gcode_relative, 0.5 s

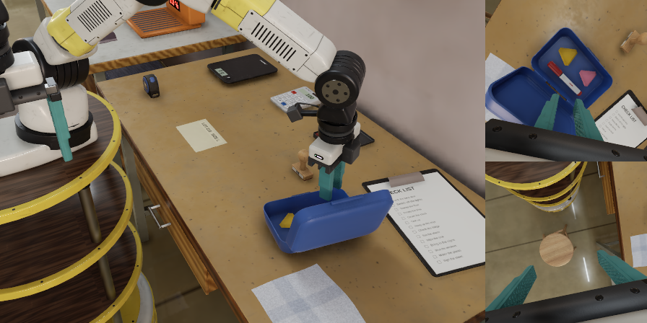R 511 48 389, 0 0 -100, 0 100 0, 110. L 553 578 162, -6 12 -99, -38 91 13, 28. Camera 1099 68 776, -70 39 -60, 48 88 1

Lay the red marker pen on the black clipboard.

T1 G91 G1 X0.0 Y0.2 Z0.0
T2 G91 G1 X-22.0 Y6.1 Z-45.2 A5.1 B-19.7 C33.4 S28.6
